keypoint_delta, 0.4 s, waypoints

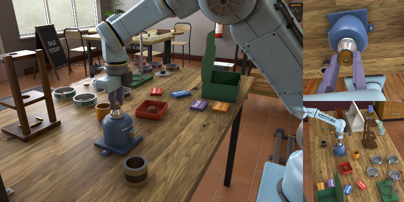R -100 266 628, 0 100 0, 41 0 91, 25. Camera 401, 0 39 92, 100 1 0

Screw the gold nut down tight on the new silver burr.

R503503497494500516509500482
